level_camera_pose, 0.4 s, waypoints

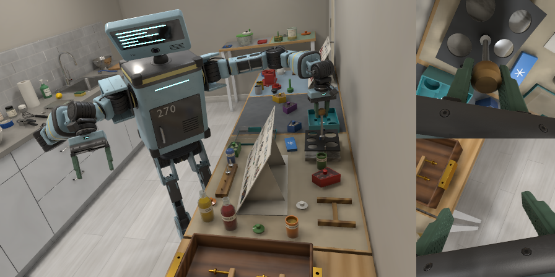R -452 482 846, 16 77 -62, -96 -1 -27, 90. L 406 632 1308, -2 100 3, -100 -2 -4, 32. Base. Camera 1682, -8 45 89, 98 17 0
R387620461516577438404499473090 L602658577498600503400498496032 B500500500

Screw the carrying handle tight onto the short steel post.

R387621461516577438404499473090 L602658576498600503421497561028
